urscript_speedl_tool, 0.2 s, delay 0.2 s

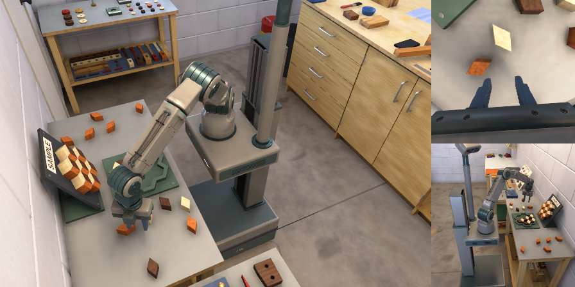R -227 915 546, 0 100 1, 100 0 -9, 42. Base. Camera 993, 1 71 70, 100 -2 0

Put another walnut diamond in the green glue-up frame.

speedl(in_tool([-0.185, 0.111, 0.020, 0.00, 0.00, 0.00]), a=5)
rq_move(159)
set_base([0.000, 0.000, 0.00])
